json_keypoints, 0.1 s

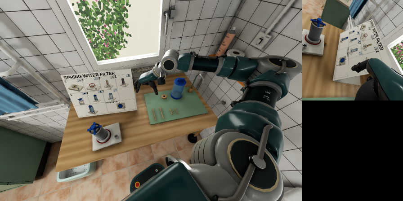R 459 -217 232, 0 1 -100, 70 72 0, 96, tips 16 -13 123, 24 101 126, 6 106 125, -10 40 66, -21 39 60. Base. Head -31 53. Camera 116 -44 659, 51 -31 -80, -51 -86 0
{"arm": {"points": [459.2, -218.4, 351.8, 418.5, -259.0, 231.5, 499.1, -175.6, 232.0], "thumb": [15.5, -12.6, 122.6], "index": [23.7, 101.4, 125.7], "middle": [6.4, 106.2, 125.2], "ring": [-9.9, 40.3, 65.8], "little": [-21.5, 38.7, 59.7]}, "base": [0.0, 0.0, 0.000], "head": [-0.540, 0.926]}

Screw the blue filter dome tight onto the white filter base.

{"arm": {"points": [462.6, -279.4, 350.9, 431.6, -327.8, 230.7, 492.8, -229.3, 231.1], "thumb": [15.5, -12.7, 122.6], "index": [24.1, 105.5, 124.1], "middle": [6.3, 105.6, 125.2], "little": [-21.1, 39.2, 59.4]}, "base": [-0.1, -0.1, 0.000]}
